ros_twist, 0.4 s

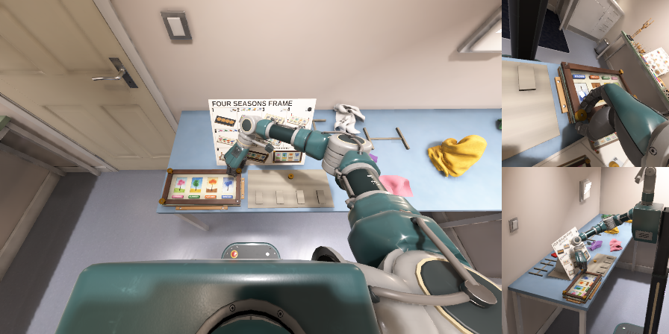R 456 55 832, 2 1 -100, -73 68 -1, 29, tips 15 25 125, 23 71 126, 7 68 125, -10 40 64, -21 39 58. Base. Head 0 62. Camera 118 -3 1496, 47 0 -88, 0 -100 0

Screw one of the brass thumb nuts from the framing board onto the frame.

twist: {linear: {x: 0.006, y: 0.010, z: -0.001}, angular: {x: -0.02, y: 0.01, z: 2.01}}
gripper: {position: 0.028}
thumb: {thumb_x: 0.000, thumb_y: 0.000, thumb_z: 0.000}
index: {index_x: 0.000, index_y: -0.005, index_z: -0.001}
middle: {middle_x: 0.000, middle_y: 0.000, middle_z: 0.000}
ring: {ring_x: 0.000, ring_y: 0.000, ring_z: 0.000}
little: {little_x: 0.000, little_y: 0.000, little_z: 0.000}
cmd_vel: {linear: {x: 0.000, y: 0.001}, angular: {z: 0.005}}
head: {pan: 0.00, tilt: 0.00}
